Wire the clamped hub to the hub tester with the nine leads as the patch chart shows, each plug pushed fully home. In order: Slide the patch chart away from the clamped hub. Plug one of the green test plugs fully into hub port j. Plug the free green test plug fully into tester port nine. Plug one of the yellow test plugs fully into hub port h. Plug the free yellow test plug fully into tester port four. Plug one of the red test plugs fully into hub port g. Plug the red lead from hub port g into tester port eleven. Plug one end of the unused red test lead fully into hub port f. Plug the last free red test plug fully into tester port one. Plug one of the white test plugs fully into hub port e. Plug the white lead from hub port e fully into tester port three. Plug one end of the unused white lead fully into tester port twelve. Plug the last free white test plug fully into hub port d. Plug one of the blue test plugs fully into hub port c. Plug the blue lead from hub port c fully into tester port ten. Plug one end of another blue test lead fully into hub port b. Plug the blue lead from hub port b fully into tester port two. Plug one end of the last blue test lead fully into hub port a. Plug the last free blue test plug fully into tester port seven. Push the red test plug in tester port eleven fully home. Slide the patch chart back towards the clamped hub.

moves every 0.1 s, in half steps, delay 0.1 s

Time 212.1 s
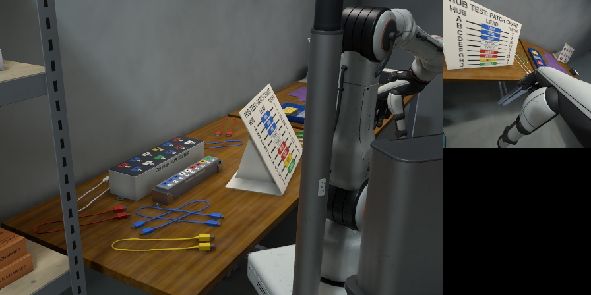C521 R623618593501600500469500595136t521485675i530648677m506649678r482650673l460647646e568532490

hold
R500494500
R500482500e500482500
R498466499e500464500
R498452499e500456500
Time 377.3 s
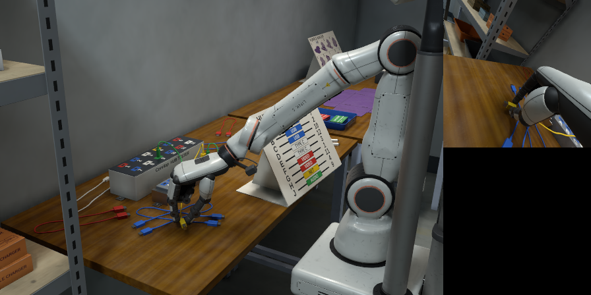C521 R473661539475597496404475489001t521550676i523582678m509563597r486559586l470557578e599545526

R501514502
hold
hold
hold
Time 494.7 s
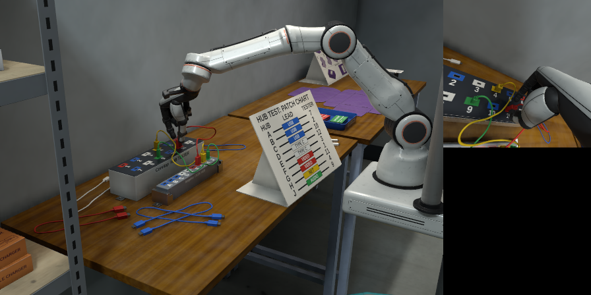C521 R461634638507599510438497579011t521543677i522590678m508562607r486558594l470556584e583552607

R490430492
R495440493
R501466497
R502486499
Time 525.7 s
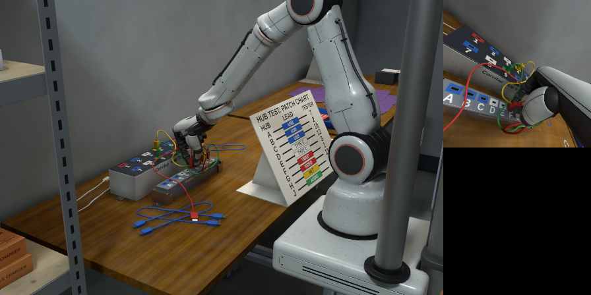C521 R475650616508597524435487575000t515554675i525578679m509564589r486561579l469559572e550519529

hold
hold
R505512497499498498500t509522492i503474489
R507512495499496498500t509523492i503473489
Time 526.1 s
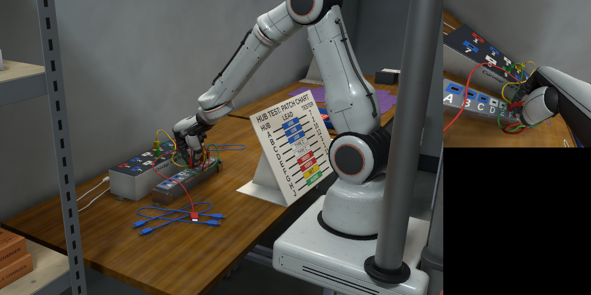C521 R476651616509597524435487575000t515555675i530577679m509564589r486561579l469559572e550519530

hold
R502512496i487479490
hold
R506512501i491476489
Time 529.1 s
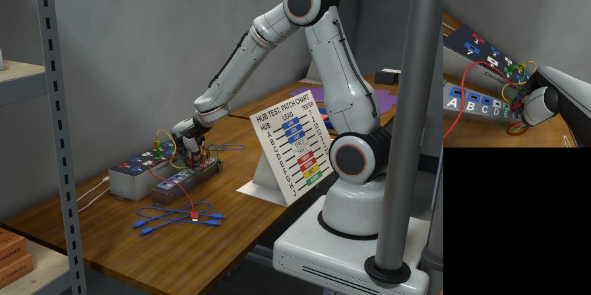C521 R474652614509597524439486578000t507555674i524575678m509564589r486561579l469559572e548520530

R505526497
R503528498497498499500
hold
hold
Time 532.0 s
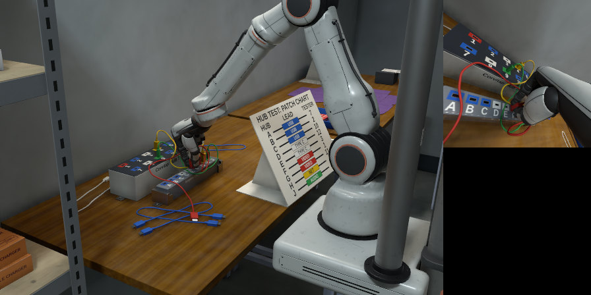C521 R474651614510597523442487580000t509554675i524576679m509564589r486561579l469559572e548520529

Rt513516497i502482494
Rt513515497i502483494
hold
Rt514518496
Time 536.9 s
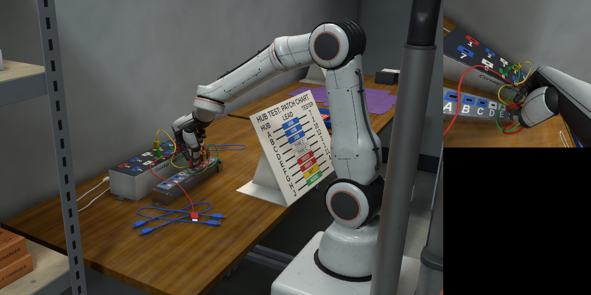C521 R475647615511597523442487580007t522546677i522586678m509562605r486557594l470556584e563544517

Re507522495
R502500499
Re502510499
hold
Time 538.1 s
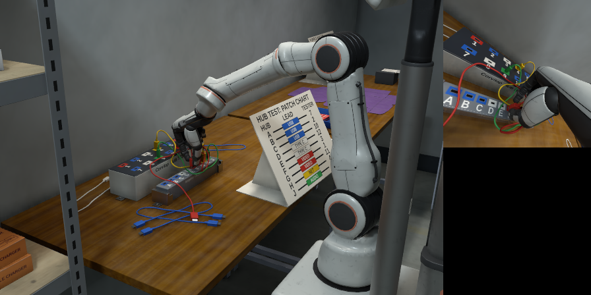C521 R475648616509598515432495573007t522546677i522586678m509562605r486557594l470556584e564548519

R501502512484478501500i500502501
R500500507489486502500
hold
hold
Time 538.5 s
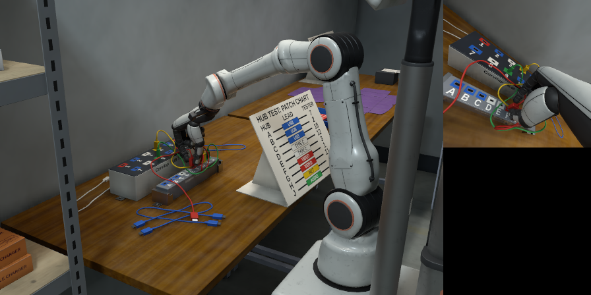C521 R475649618508599507423501564006t522546677i522586678m509561605r486557594l470556584e562549522

Ri499502500
hold
Rt500503500i500498500
R502498499t499505500i500496500
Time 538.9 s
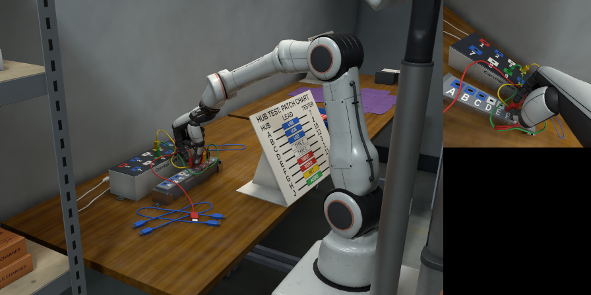C521 R475649618507599507423501564006t522547677i522586678m509561605r486557594l470556584e562549522

Rt499505500i500496500
Rt499500500i501495500
Ri501496500
Rt500499499i501495500
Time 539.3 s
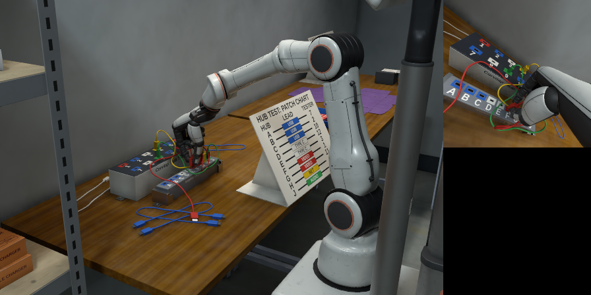C521 R475648618507599507423501564002t521547677i523580678m509561605r486557594l470556584e563549522

Ri500495500
Ri500495500
Rt500506499i500496498
R502500499t501514497i502490496m500500497r500501497l500500497
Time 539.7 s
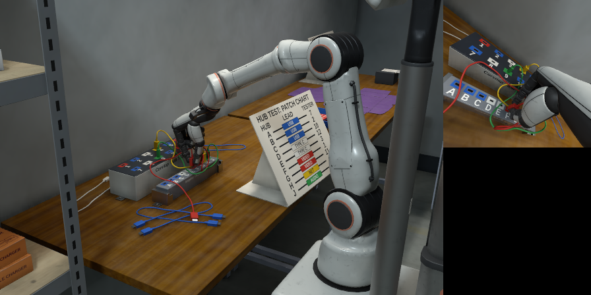C521 R475649618507599507423501564001t521546677i523576679m509561605r486557594l470556584e562549522

R502502499t502520495i503484494m500500495r500500496l501500496
R502502499t502520494i503483493r500500496
R500504500m500500495r500500496l501501496
Ri503483493m500500496r500500496
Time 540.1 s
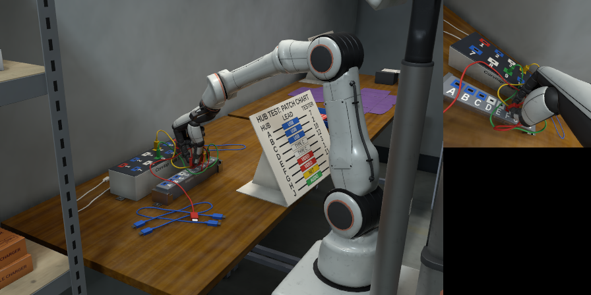C521 R475649618507599507423501564000t521549676i523576678m509561599r486557589l470556580e562549522

Rm500500496r500501496l501501497
Rm500500496r499501496l500501497
Rm500500496r499501496l500501497
Rm500500496r499501496l500501497
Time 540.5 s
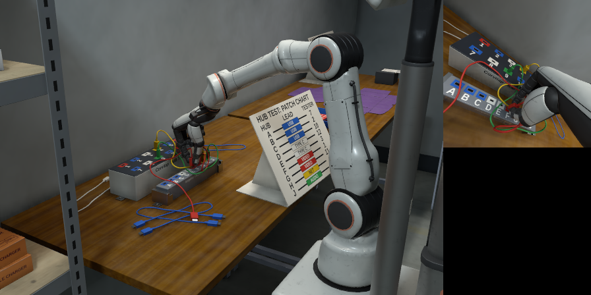C521 R475649618507599507423501564000t521549676i524576678m509562594r486558584l470558576e562549522

Rm500501496r500501497l500501497
hold
Rm500502498r500502498l500501498
R503504498t502522493i503479492
R505504497t502523492i503478491m500501499r499502499
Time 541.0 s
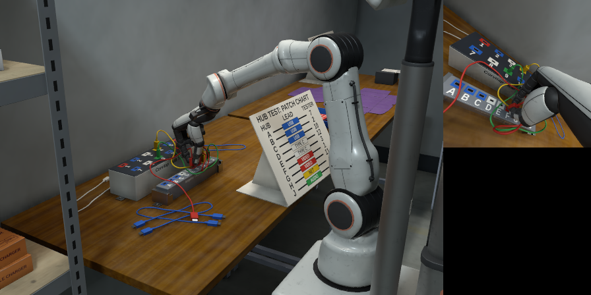C521 R475649618507599507423501564000t521549676i524576678m509564590r486559580l469559572e562549522

R505504497
R505508497
R505510497501500502500t503523493r500501499
R505512497
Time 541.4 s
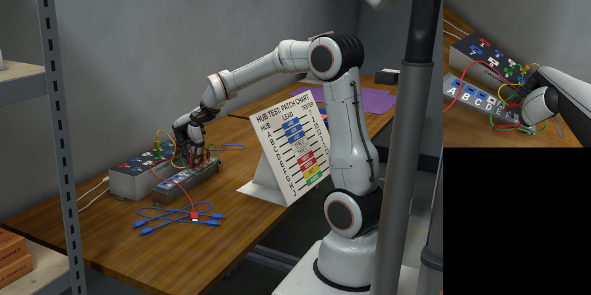C521 R475649618507599508423500564000t521550676i523577678m509564589r485561580l469560572e563548522

hold
hold
R504514492507500495500
R503514491512502492500
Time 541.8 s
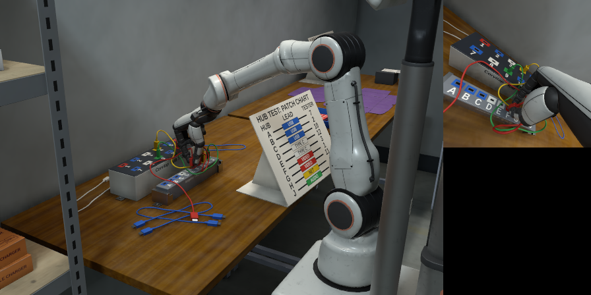C521 R476649618506599509423499564000t521550676i523577678m509564589r486561579l469560572e563548521

R503516491508504494500
R505516494503508498500
R507516495501514497500
R506516498499514498500
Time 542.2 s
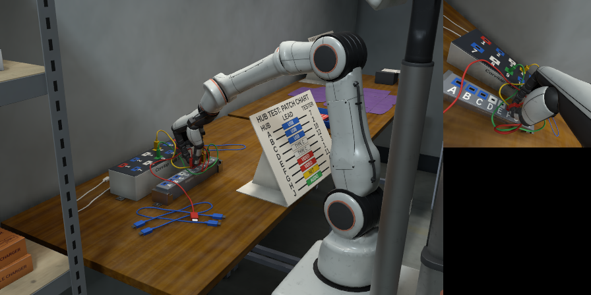C521 R475649617509598515426497567000t520551676i523577678m509564589r486561579l469560572e563548519

R506516498499496498500
R507516495499480498500
R507516495499476498500
R506516498497482499500
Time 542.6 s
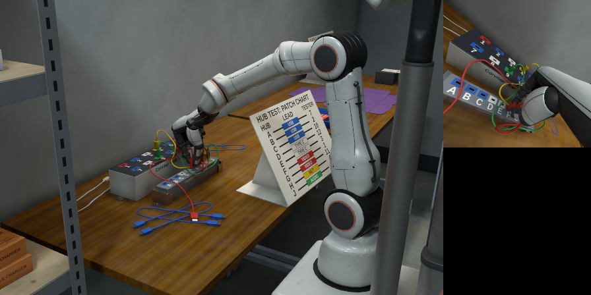C521 R475649617509598516422497563000t520550676i523577678m509564589r486561579l469560572e564548519

R506516498497500499500
R504516499497516499500
R503516498499514498500
hold
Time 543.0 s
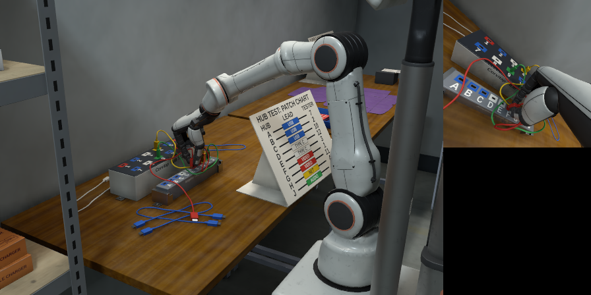C521 R475649617509598515424497564000t521550676i523577678m509564589r486561579l469560572e564548520

R505514497499502498500
R506514498
hold
Rt503525491i504475490
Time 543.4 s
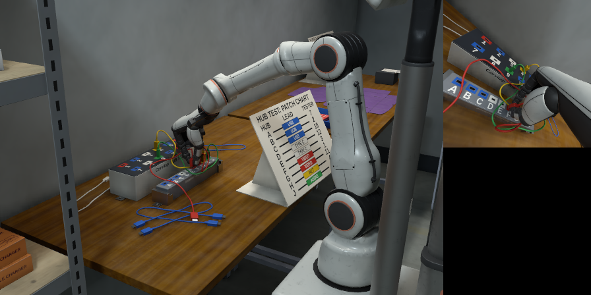C521 R475649617509598515424497565000t521550676i523577678m509564589r486561579l469560572e564548519

R506514498499498498500t503526491i505474489
R507516500
Rt503527491i505473489
R508518497
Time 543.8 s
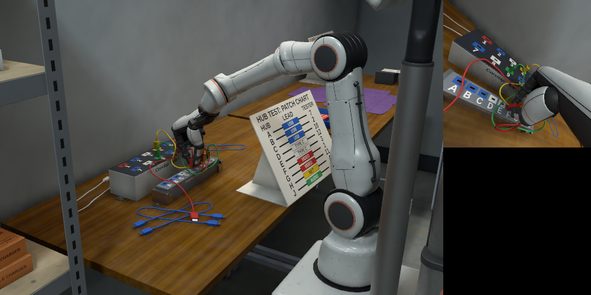C521 R476649617509598515424497565000t521551676i523577678m509564589r486561579l469560572e564548520

R508520497
R508522497498500501500
hold
R506522498499500498500
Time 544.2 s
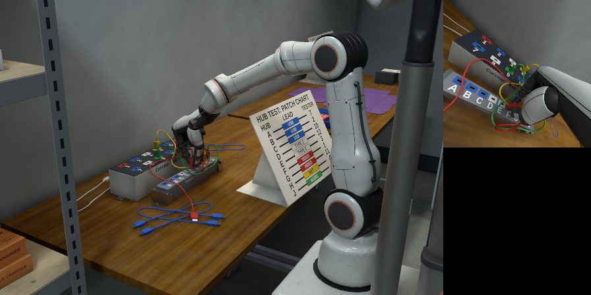C521 R476650617508598515424496565000t521551677i524577679m509564589r486561579l469560572e564548519

hold
hold
R506512498
R504506499t503524492i504475490
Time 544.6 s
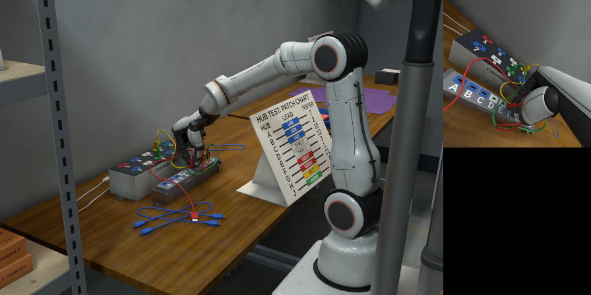C521 R476650617509598516424496564000t521551677i524577679m509564589r486561579l469560572e564548519

R504502499t503522493i504476491
R504498499i502477491
Rt501521493
Ri501478491
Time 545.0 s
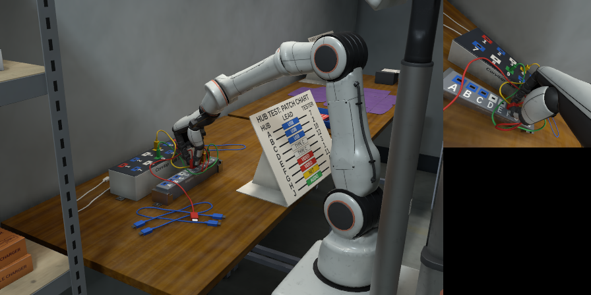C521 R476650617509598515424497564000t521551677i523577679m509564589r486561579l469560572e564548519

Rt502521493
Ri503478492
Ri501479492
Rt502520493
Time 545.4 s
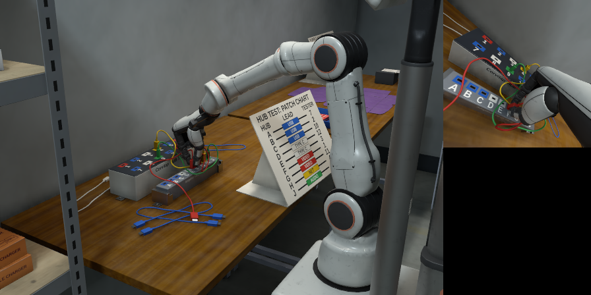C521 R476650617509598515424497564000t521551677i523577679m509564589r486561579l469560572e564548519

R504498499t502514496i502487495m500500503r500499502l501499502
Rt501502498i500501498m500499505r500499506l502497508
Rt501494500i499512500m500498513r500495510l501498508
Rt501492500i499512499m500499508r500497511l501498509
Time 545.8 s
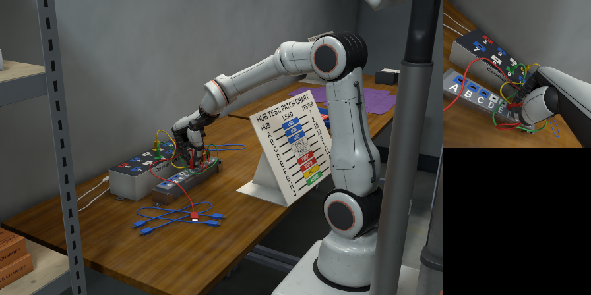C521 R476650617509598515424497564001t521549676i523581678m509563596r486559586l470557578e564548519

R503496501t501492500i499512499
R503496501t500497500i499508499m500500503r500500503l500499504
R502496499i499506500m500500503r500501502
R499494498m499500504r500501502
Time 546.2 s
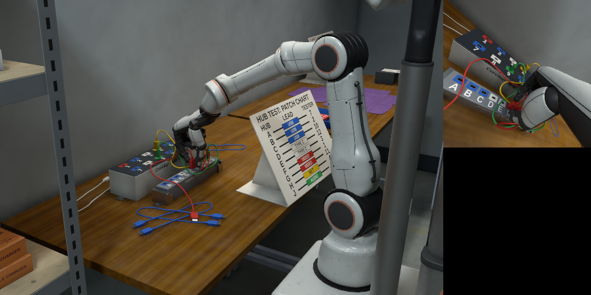C521 R476649617509598515424497565013t521543677i522591677m509562603r486557593l469556584e564548519

R498488497i499503501m499500504
R497480495
R495472493i499501501m500499501
R492464491i499500501
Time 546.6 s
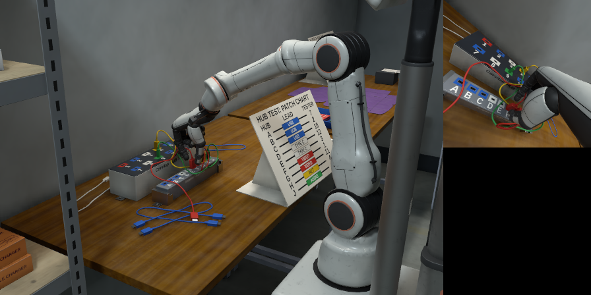C521 R475646616509598515424497565013t521543677i522593678m509562606r486558594l469556585e565547518

R490450490i499499501m500500499
R492434488i499497500
R493424490i500496499r500499500
R494418492
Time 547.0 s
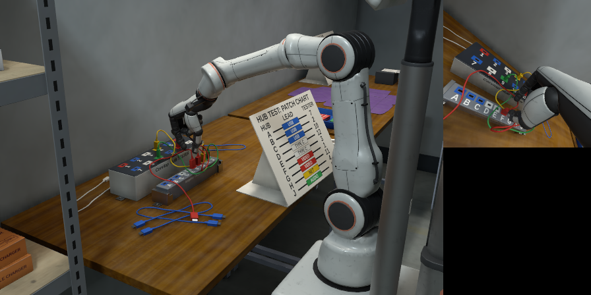C521 R473632614509598515424497565012t521543677i521591678m509562605r486557594l469556585e567547515

R497426495
R498442497i500499500
R501470497
R501490497i501499500
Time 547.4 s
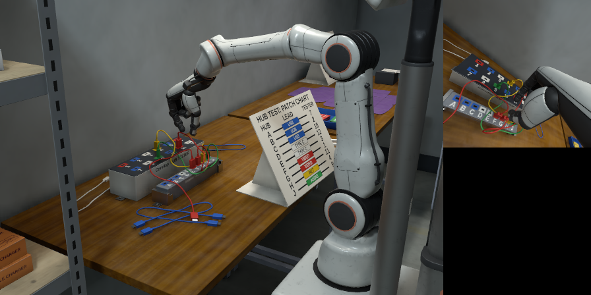C521 R473620613509598515424497565012t521543677i522590678m509562605r486557594l469556585e569546513

Rm499500500
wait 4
R502500499
hold
Ri501500500m499500500
hold
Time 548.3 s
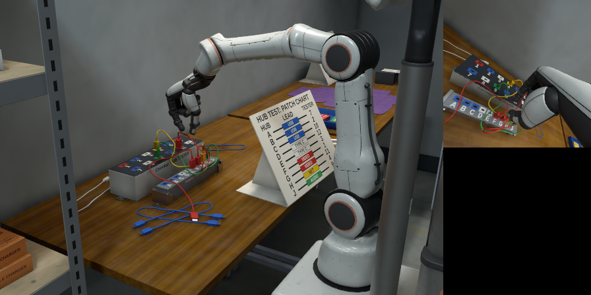C521 R472620612509598515424497565011t521543677i524589678m507562605r486557594l469556585e569546513

hold
R503514476496490501500t500499500i500502500m499500500
R507530449494478502500
R509544424492470503500i501502500m499500500
R510556404489462502500m499500500
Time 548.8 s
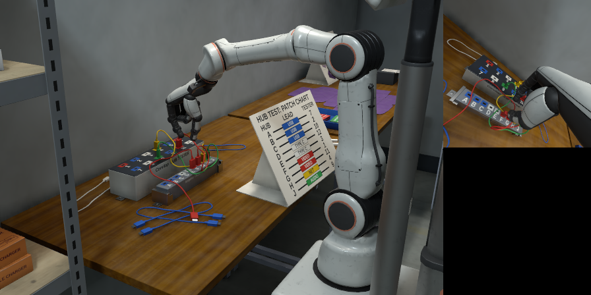C521 R473626603507599513416499553013t521542677i525590678m507562605r486557594l469556585e572546510

R511562396487458502500i501501500m499500500
R510564394486458500500m499500500
R508564395484458498500m499500500
R507564396484458498500i500501500m499500500
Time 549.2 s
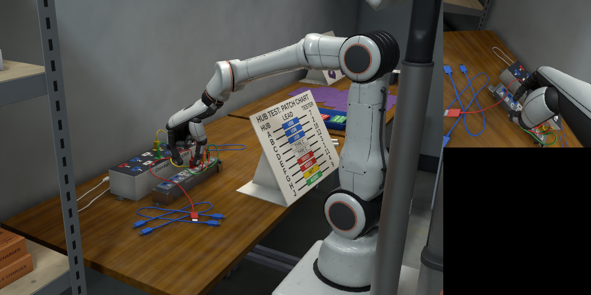C521 R475641580505600506403503525013t521542677i526590678m506562606r486557594l469556585e577545505

R507560411487464499500m499500500
R507560425489472498500i501501500m499500500
R504552449492484498500m499500500
R501538477m499500500
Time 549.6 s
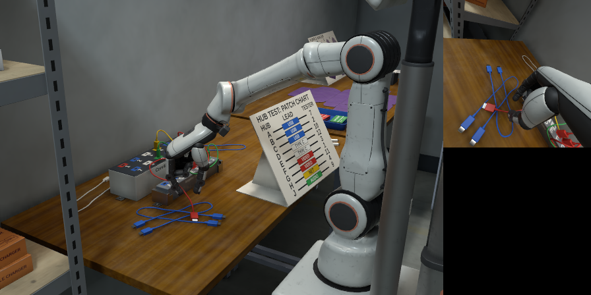C521 R475653564506600501400506504013t521542677i527590678m505562606r486557594l469556585e576545505

R502520492m499500500
Ri500501500m499500500
R502500499498500501500i501501500m498500500
hold
